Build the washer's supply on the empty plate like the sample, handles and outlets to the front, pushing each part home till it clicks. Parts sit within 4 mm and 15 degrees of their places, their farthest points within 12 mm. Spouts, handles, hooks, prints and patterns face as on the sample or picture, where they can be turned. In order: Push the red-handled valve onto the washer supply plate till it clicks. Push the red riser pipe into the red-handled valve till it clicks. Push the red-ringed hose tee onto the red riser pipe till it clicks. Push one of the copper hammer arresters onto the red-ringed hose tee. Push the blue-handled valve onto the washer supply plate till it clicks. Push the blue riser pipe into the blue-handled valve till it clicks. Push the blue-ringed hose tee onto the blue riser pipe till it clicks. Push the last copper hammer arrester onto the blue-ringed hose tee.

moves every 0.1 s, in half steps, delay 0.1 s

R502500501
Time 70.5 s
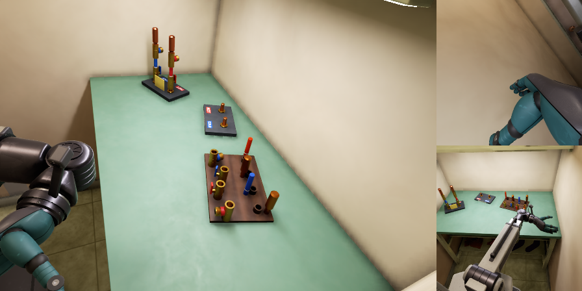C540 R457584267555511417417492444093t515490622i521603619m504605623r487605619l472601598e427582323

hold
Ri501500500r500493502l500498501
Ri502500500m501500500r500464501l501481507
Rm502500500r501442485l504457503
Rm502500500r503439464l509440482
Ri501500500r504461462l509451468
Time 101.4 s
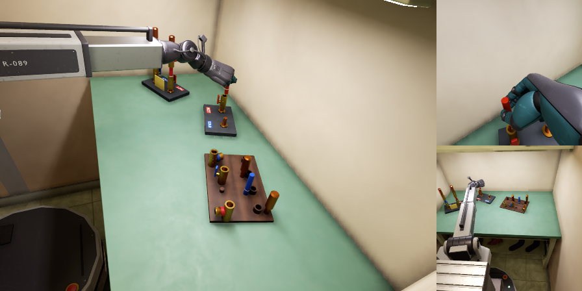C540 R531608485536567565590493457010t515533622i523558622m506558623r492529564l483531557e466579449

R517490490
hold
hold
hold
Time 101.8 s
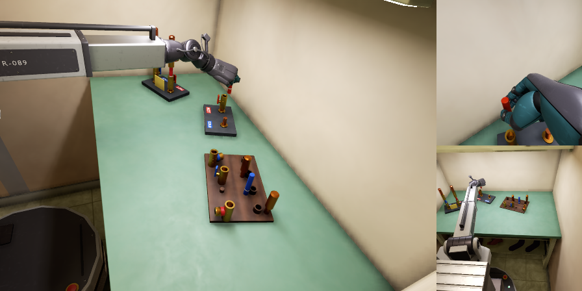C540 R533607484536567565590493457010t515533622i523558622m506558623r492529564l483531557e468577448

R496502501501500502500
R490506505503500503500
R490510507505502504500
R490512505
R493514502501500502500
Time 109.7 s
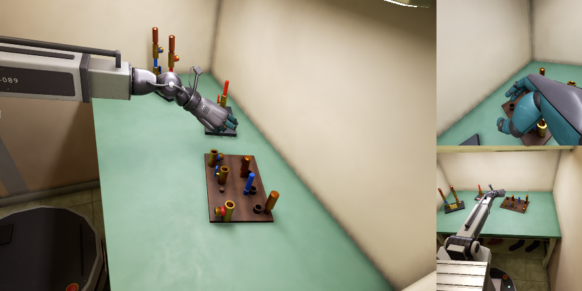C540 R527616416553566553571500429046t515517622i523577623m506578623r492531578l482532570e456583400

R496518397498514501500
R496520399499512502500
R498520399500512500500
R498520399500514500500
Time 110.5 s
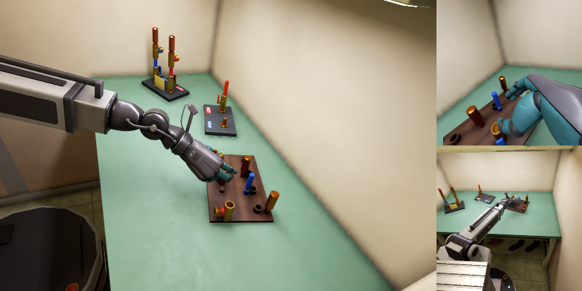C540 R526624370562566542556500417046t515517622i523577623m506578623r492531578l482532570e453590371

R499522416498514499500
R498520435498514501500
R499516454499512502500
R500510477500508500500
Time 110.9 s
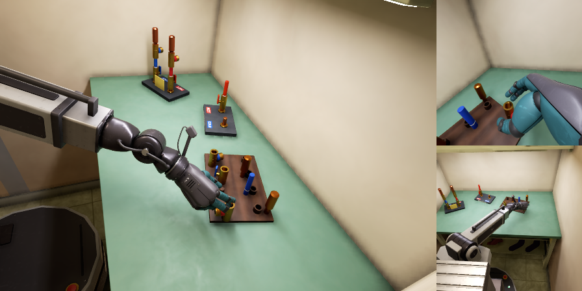C540 R525629351566567536548500412046t515517622i523577623m506578623r492531578l482532570e453594360

hold
hold
hold
hold
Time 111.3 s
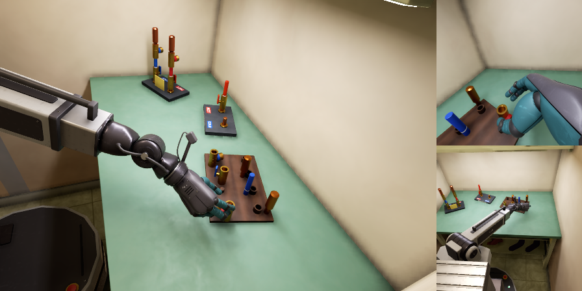C540 R525630348567566533545500410046t515517622i523577623m506578623r492531578l482532570e453595358

hold
hold
R501502502
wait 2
R502500501
hold
R508506500
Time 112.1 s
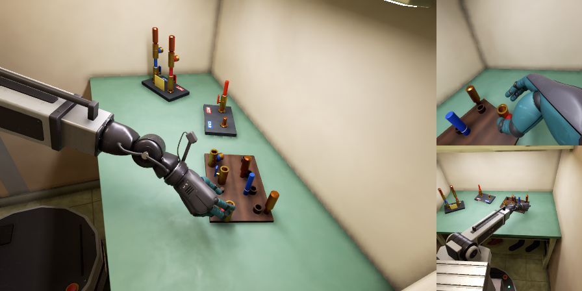C540 R525630349567567533544500410046t515517622i523577623m506578623r492531578l482532570e453595359

R520514504
R526522505
R522528504
R513528504
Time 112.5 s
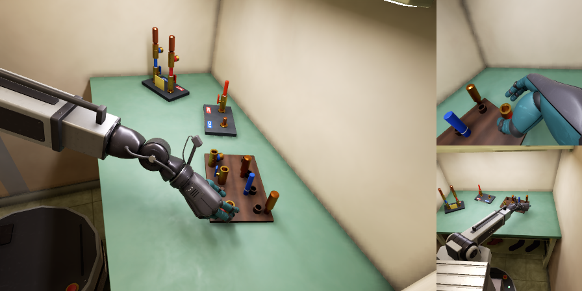C540 R528633349567567533544500410046t515517622i523577623m506578623r492531578l482532570e456597359

R506522502
R502514501
hold
hold
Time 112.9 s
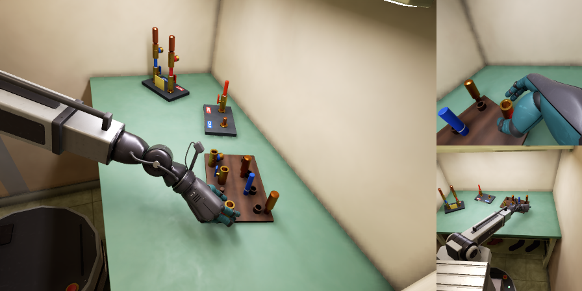C540 R530638349567567533544500410046t515517622i523577623m506578623r492531578l482532570e458601359

hold
Rt500504499i500497500m500497500
Rt500505499i500495500m500495500
Rt500505500m500495500
Rt500504500i500496500m500495500
Rt500503500i500497500m500495500
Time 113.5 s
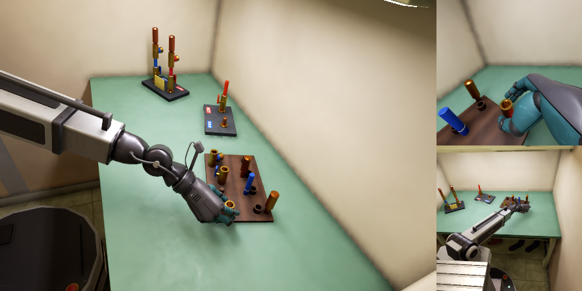C540 R530638349567567533544500410037t515521622i523573623m506573623r492531578l482532570e458601359

Rt500504500i500497500m500495500
Rt500504500i500497500m500495500
Rt500504500i500497500m500495500
Rt500504500i500497500m500495500
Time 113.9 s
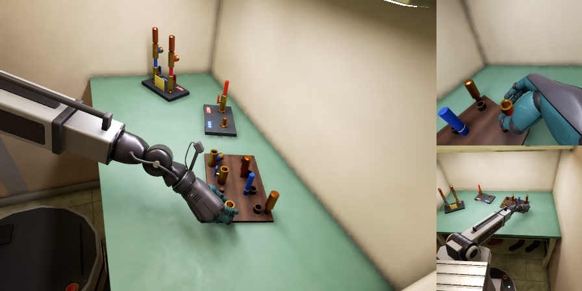C540 R530638349567567533544500410028t515525622i523570623m506567623r492531578l482532570e458601359

Rt500504500i500497500m500495500
Rt500499500i500496500m500500499
Rm500501499
Ri500496500
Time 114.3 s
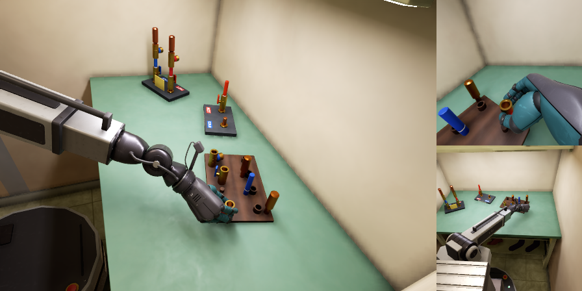C540 R530638349567567533544500410024t515527622i523566623m506565623r492531578l482532570e458601359

Ri500496500
Ri500497500
Rt501508498m500498499r500500499l501500500
Rt501512497i500497499m500496499r500499496l501499497
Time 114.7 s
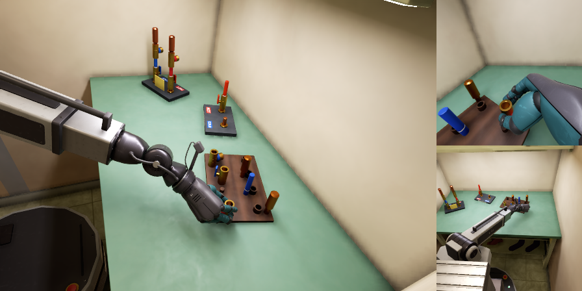C540 R530638349567567533544500410024t515525622i523563623m506565622r492531578l482532570e458601359

Rt501510498i500498500l502499496
Ri499495499r500499496
Rt501509498i499494499m500495499r500499496l502500496
Rt501511497i499492498m499494498r500499496l502500496
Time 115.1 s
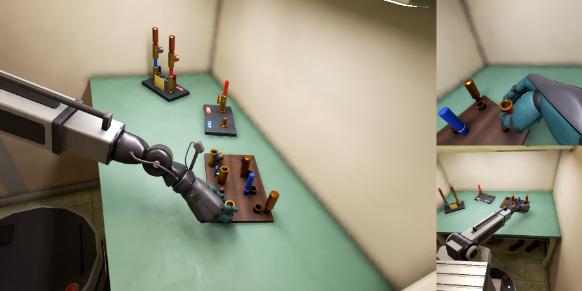C540 R530638349567567533544500410021t515528622i524564623m507565622r492530575l483531567e458601359

Ri499493498r500499496
Rt501512496r500499496l501499496
R502488501t501513496r500499496l500499496
R502464501r500499496
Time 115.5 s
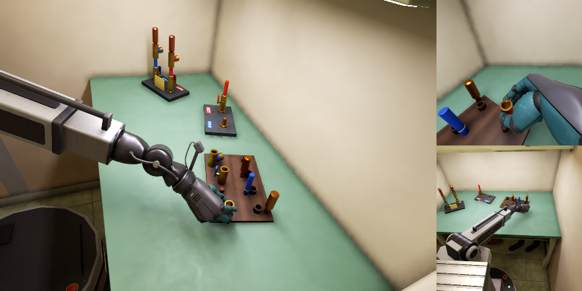C540 R530638349567567533544500410020t515528622i524562622m506563622r492529571l484531562e458601359

R501444517m500495498r500499496l500500498
R501432546499500502500t502514496r500500496l500501499
R502434571t502515496i499494499m500494498l500501499
R504442588t503516495i499493499m500493498r500500497l500501499
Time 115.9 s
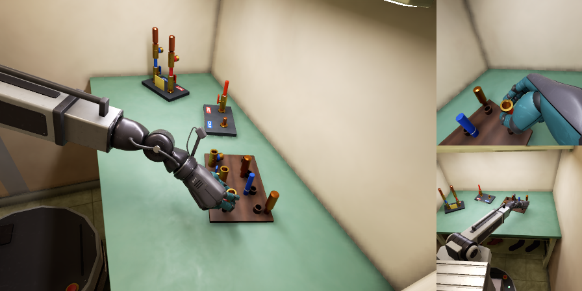C540 R530627354566567533544500410020t514528622i524562622m506564622r492528567l483530558e458592363

R503454597500502500500m500493497r500500497
R504458601i499492498
R506464604502500501500
R505466606
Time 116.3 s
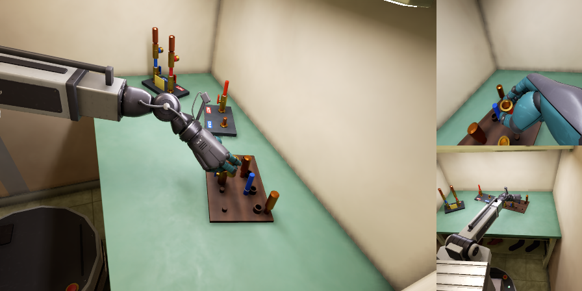C540 R530615375567568532543500410020t515528622i524562623m506563622r492528564l483531556e458582381

R504468603
R503470605
R504472607501500502500
R505472606
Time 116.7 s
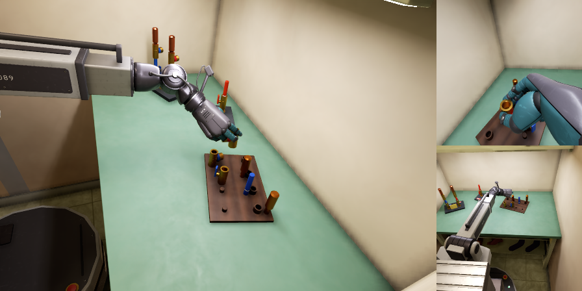C540 R531608398566567532543501410020t515528622i524562623m506563622r492528564l483531556e460576400

R503474605
R503476607500500500500
R504476607
R505478606
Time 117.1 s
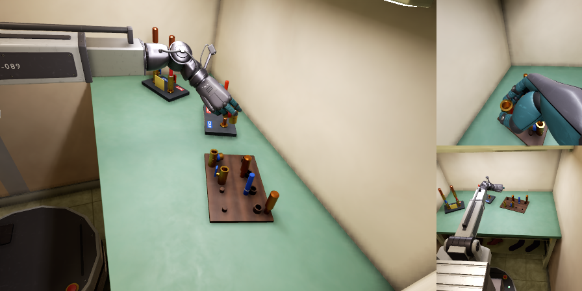C540 R531602422566568532542502409020t515528622i524562623m506563622r492528564l483531556e462571420

R504478607502500501500
R504478607
R504480607
R503482607
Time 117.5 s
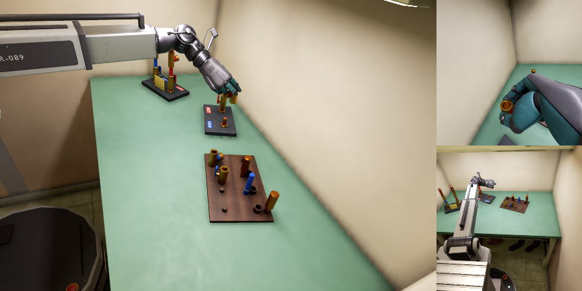C540 R532597446566568532542502409020t515528622i524562623m506563622r492528564l483531556e464567441

R503484605501500502500
R505486599
R504490587
R502496565500500500500
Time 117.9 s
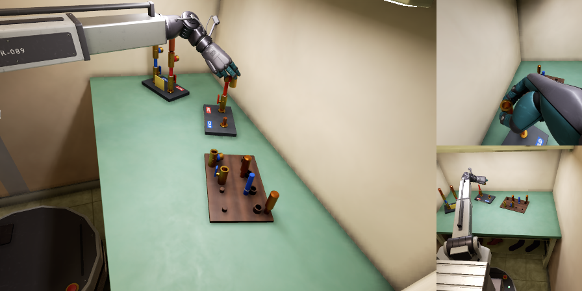C540 R533594470565569532541503409020t515528622i524562623m506563622r492528564l483531556e467563463

R502500538
R502500515502500501500
hold
hold
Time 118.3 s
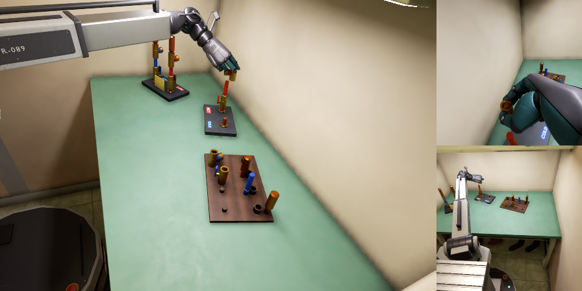C540 R533593480565569531541503409020t515528622i524562623m506563622r492528564l483531556e468563472

R501500498
hold
hold
R501498496
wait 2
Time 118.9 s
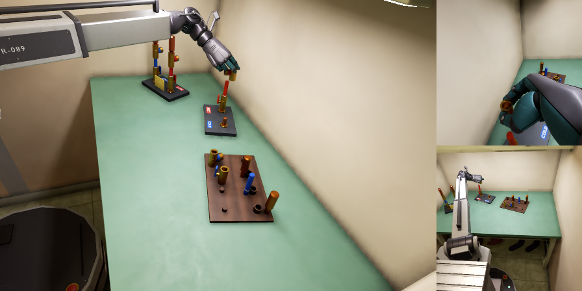C540 R533593480565569532541503409020t515528622i524562623m506563622r492528564l483531556e467563472

hold
R496502507499500502500
R491504518498500506500
R490508522498502506500
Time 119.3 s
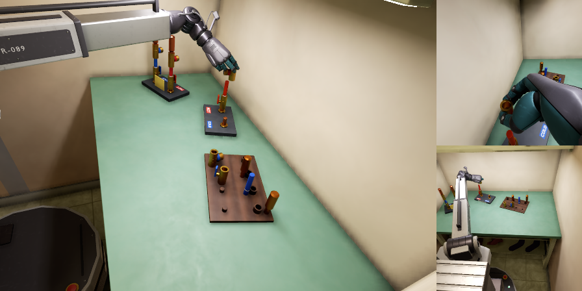C540 R532594481565570532541503409020t515528622i524562623m506563622r492528564l483531556e467563473

R490510522500502506500
R491512516
R495512509499500502500
R499510502
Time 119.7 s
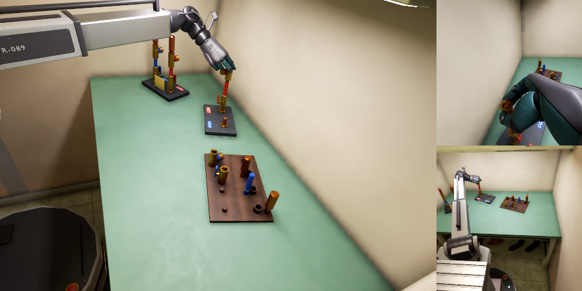C540 R529596485562572531540504408020t515528622i524562623m506563622r492528564l483531556e467563478

R501508498
R501512496
R502514499
R502508499
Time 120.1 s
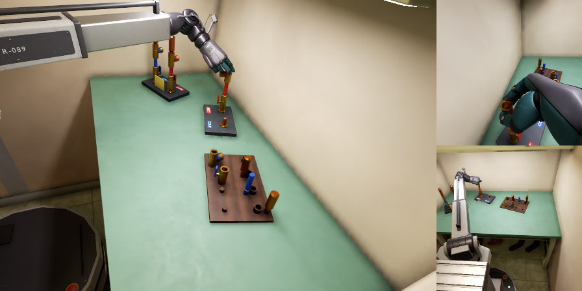C540 R529599486562572530540504408020t515528622i524562623m506563622r492528564l483531556e466565478

hold
R501500496
hold
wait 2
R501506498t502524490i498488496m499489495r499501499l501500501
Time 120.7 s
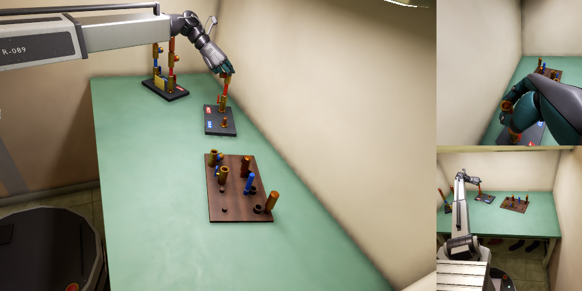C540 R529600486562572530540504408020t515528622i524562623m506563622r492528564l483531556e466566478

R500512500t503531486i497485495m499485493
R500514500t504531486
R500512500t504532486i498485496
R501508498m500484494
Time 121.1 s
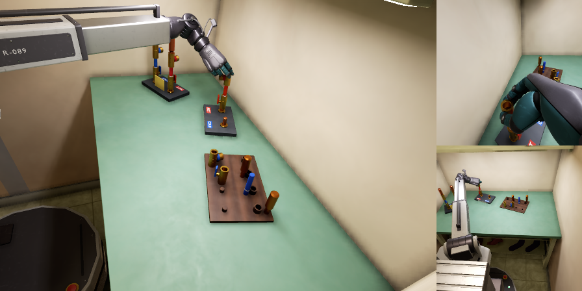C540 R529602486562572530540504408018t515529622i523561622m506563622r492529564l483531557e466568478

R502508499m500484493r500500498
R502510499
R502516499
R502520499t504533485m498486494
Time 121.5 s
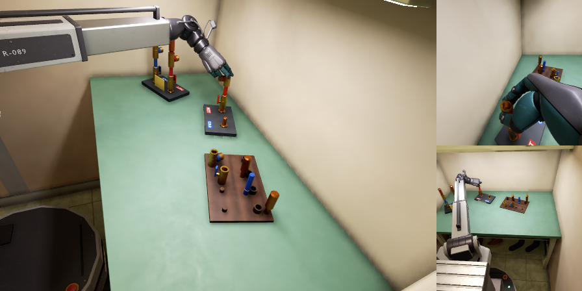C540 R529604486562572530540504408018t515528622i524559622m508562621r492529564l483531557e466570478

R504526499
R504530501
R505532504
R505530504
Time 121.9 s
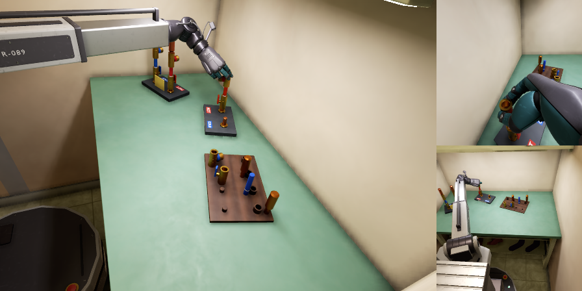C540 R529605485563571531540504409017t519528622i524559622m508561621r492529564l483531557e466571478

hold
hold
R505520504t500531486i497487496m497489496
R505512504t499528489i497489497m497490497
R503504503t499525490i498490497m498491497
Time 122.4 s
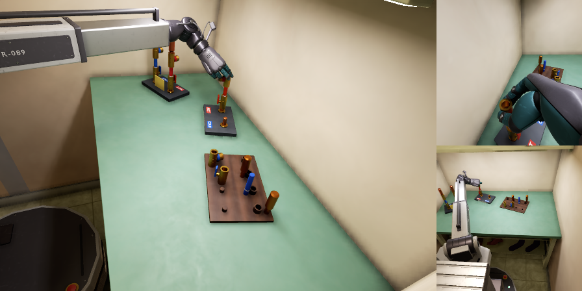C540 R529604485563572531540504409018t519528622i524560622m507562621r492529564l483531557e466571478

R502500501t500524491i498491497m499492497
R502498501t500522492
R502496501t500521492i499491497m500492497
Ri499491498
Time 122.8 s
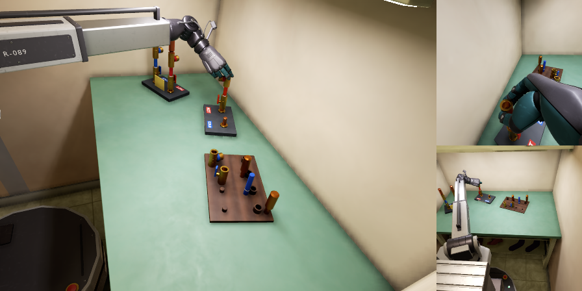C540 R529604486562572530540504408019t517528622i523561623m506562622r492529564l483531557e466570478

Rt501520493i499492498
R500496500m499493498
hold
Rt501515495i499494498m500494498r500500499
R500500500t501505499i500498500m501498499l500500501
R501502498t501500500i501500500m501500500r499500500l499500500
Rt500499500i500501500r499500500l501500500
